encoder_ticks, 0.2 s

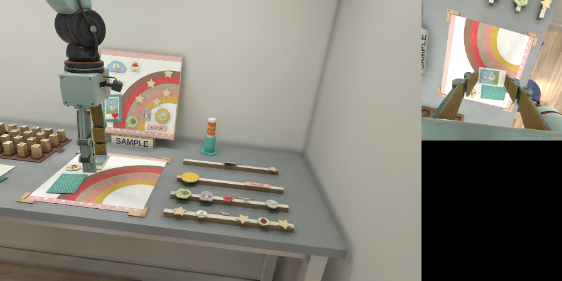R joints 36 30 129 -2 20 51, 497 -346 85, 1 -2 -100, -100 -9 -1, 81. Torso joints 121. Camera -198 -687 464, 92 3 -39, 6 -99 8
2459,2392,3515,2024,2273,2624,81,121

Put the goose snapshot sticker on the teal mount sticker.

2429,2386,3563,2046,2244,2623,76,121
